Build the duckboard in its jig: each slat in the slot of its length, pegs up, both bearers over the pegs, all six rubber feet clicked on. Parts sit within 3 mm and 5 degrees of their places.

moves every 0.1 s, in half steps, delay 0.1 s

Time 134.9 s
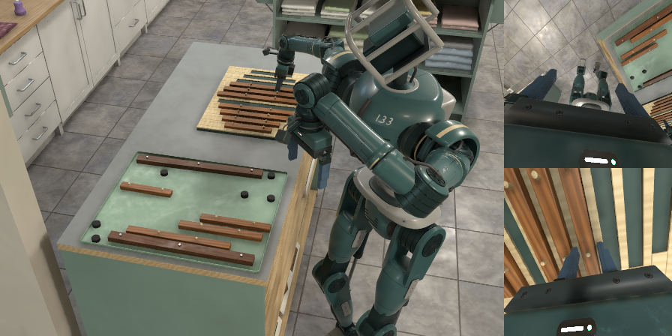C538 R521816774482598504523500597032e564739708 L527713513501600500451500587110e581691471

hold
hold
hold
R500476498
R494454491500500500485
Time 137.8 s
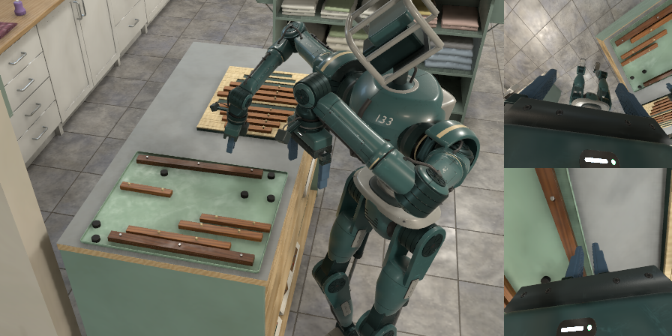C538 R472804651480598504523500597017e526723703 L527713513500600500451500587110e581691471

R468500398
R470500398
R470500396e407492428
R470500396e411488417
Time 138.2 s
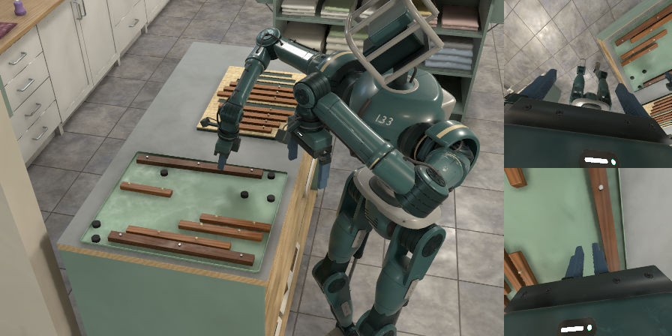C538 R466804628480598504523501597017e506723689 L527713513500600500451500587110e581691471

R472498397
R472500397
R474500397
R474500395
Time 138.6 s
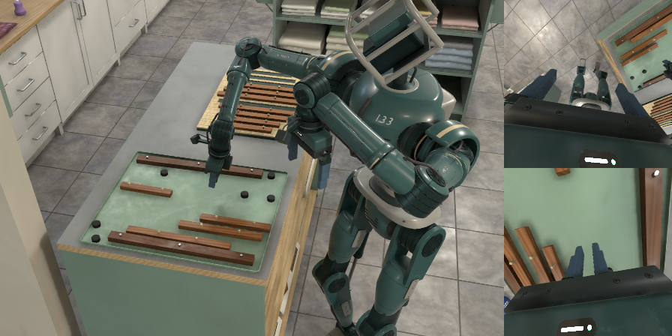C538 R460804605480598504524501597017e490722669 L527713513501600500451500587110e581691471

R474500397500500502500
R476500395e465504403
R476500395e473502399
R476500397e481506402
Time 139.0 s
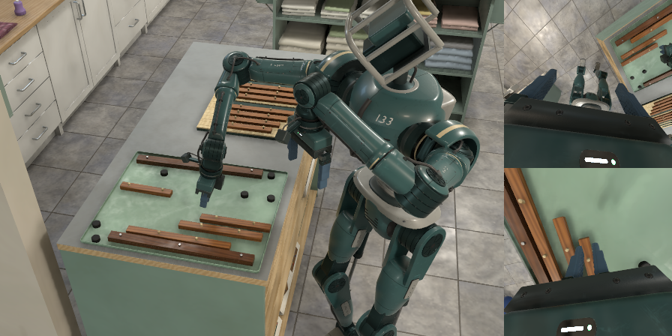C538 R454804582480598505524500597017e483723647 L527713513501600500451500587110e581691471

R479502400e489510402
R482506408 Le500502500
R487514431
R490520461
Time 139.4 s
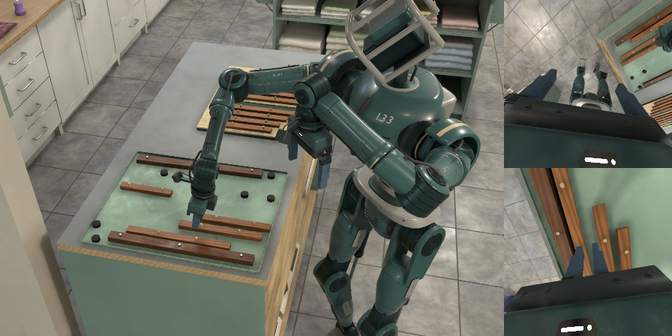C538 R451806563480598505524500597017e482727628 L527714513501600500451500587110e581691471

R495512485
hold
R500500500
hold
hold
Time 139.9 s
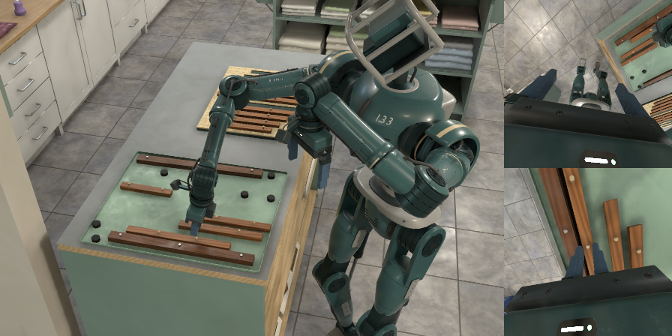C538 R450807561480598504524501597017e482728626 L527713513500600500451500587110e581691471

R496516499e500502492
R493532497
R496532499500502500500
R500526500
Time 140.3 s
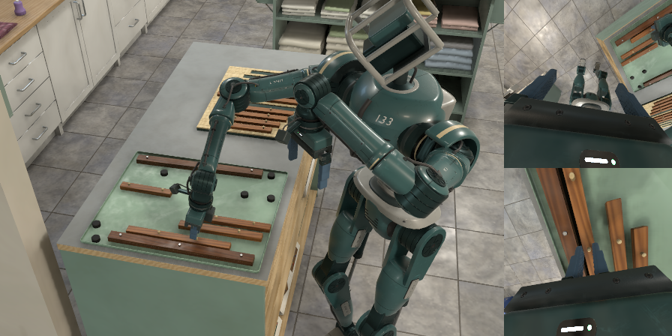C538 R449812561480598504524501597017e482730624 L527713513501600500451500587110e581691471

R500516500
hold
R500502500
R500500500500500500483
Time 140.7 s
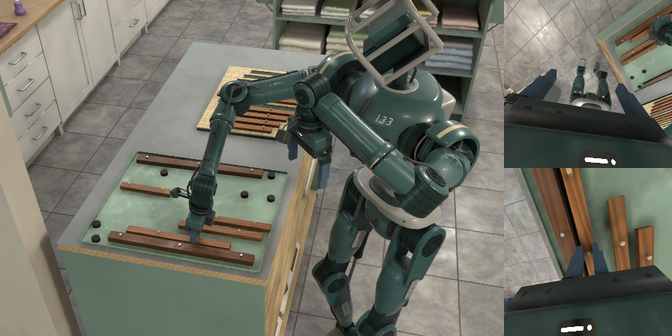C538 R449814560479598504524501597017e483731623 L527713513501600500451500587110e581691471

hold
hold
hold
R500500502
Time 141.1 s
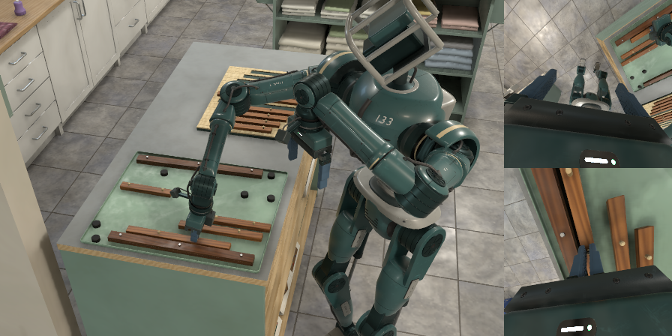C538 R449814561480598505524501597007e483731623 L527713513501600500451500587110e581691471

R502500510
R503500516
R502500512
R501500504500500500515
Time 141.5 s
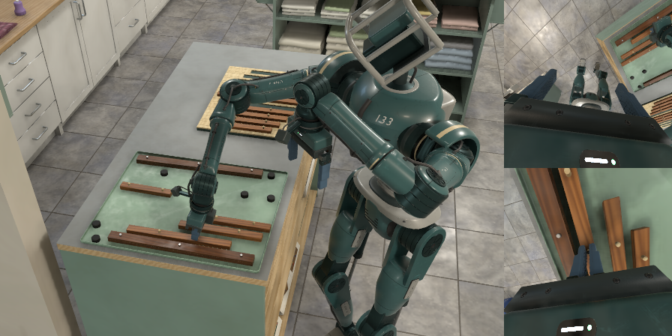C538 R450814563479598504524501597007e482731625 L527713513501600500451500587110e581691471

R500500500500500500510
hold
hold
R498498500500500500517
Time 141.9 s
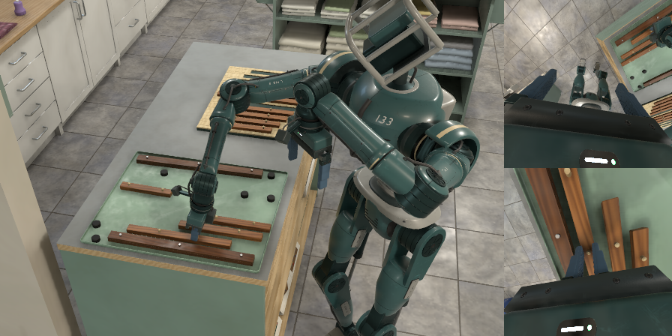C538 R450814563479598504524501597017e482731626 L527713513501600500451500587110e581691471

R479488506
R457480510
R440484516
R434494517
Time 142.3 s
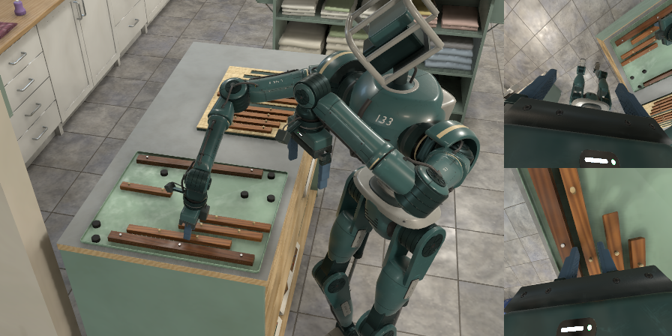C538 R442811565479598504524501597034e482731626 L527713513500600500451500587110e581691471

R455500511
hold
R500500500
hold
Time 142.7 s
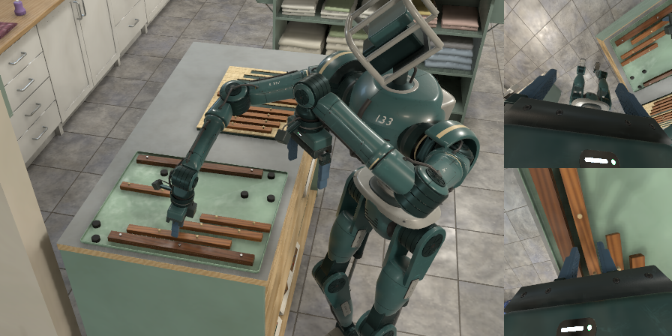C538 R436811566480598504524501597034e483732624 L527713513500600500451500587110e581691471

hold
hold
R500506500500498502500
R500514498500496502500
R500520500
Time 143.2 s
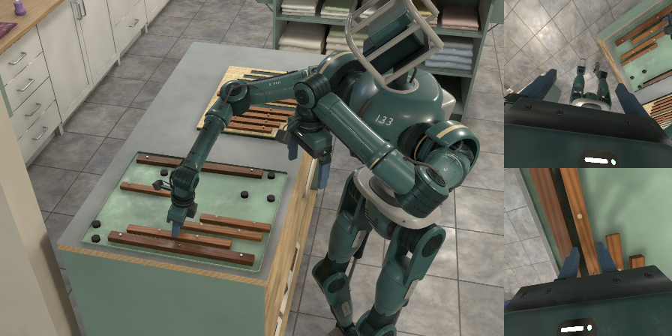C538 R436813566479598504523501597034e483732624 L527713513500600500451500587110e581691471

R500520500e503502495
R500518500
R500512498
R500508500
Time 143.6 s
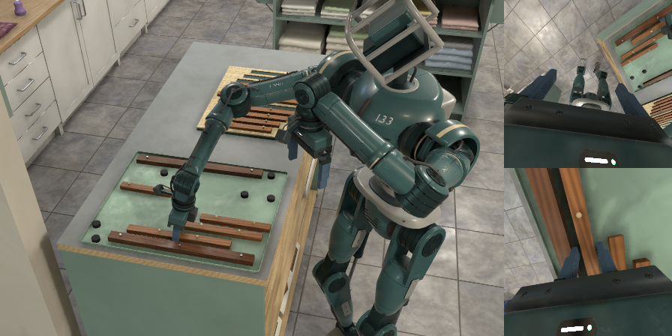C538 R436816566479598504522501597034e483733623 L527713513501600500451500587110e581691471

R500504500
hold
hold
R500500500500500500466
